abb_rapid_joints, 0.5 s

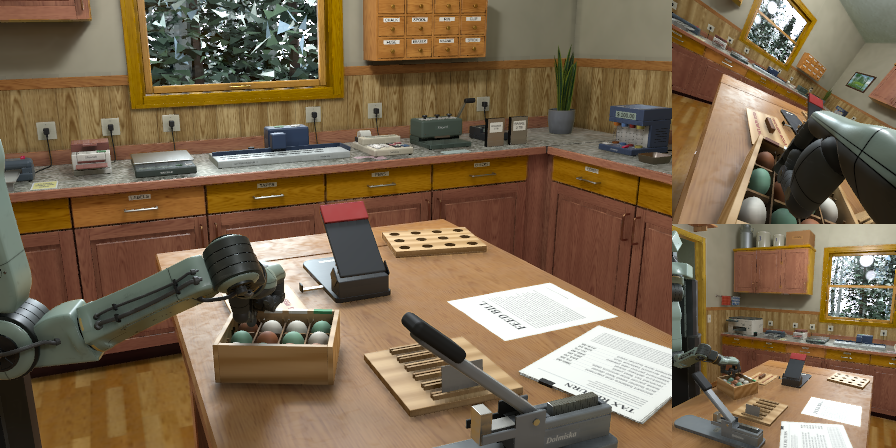R joints -39 -1 115 55 -96 -57, 240 384 84, -23 24 -94, -38 87 32, 0, tips 27 52 97, 24 57 149, 8 52 90, -13 48 80. Torso joints 708. Base. Camera 1026 -402 574, -58 77 -27, 80 60 -2
MoveAbsJ [-39.5,-0.7,114.6,55.3,-95.8,-57.4], vmax, fine, tool0;
g_MoveTo 0.0;
Set_thumb [27.2,52.5,96.6];
Set_index [23.5,56.6,148.6];
Set_middle [7.6,52.4,89.9];
Set_ring [-13.5,48.1,79.8];
Set_torso [707.7];
Set_base [0.0,0.0,0.0];

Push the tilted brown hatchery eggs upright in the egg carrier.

MoveAbsJ [-42.9,-0.7,111.8,54.1,-91.4,-57.9], vmax, fine, tool0;
Set_thumb [27.9,53.6,97.6];
Set_index [23.3,58.1,148.8];
Set_middle [7.7,52.4,90.2];
Set_ring [-13.5,48.1,80.4];
